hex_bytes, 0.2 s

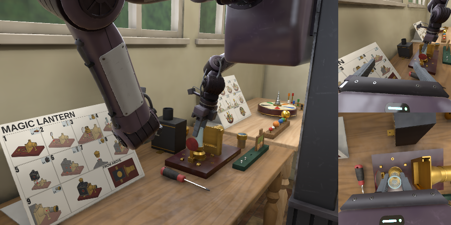R 123 359 1080, -22 96 16, 59 0 81, 31. L -85 238 808, -1 19 98, 96 26 -4, 110. Base. Camera 1292, 0 25 97, 100 -2 0

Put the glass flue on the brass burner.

8008008008008008009BD800800800800800800000800800800
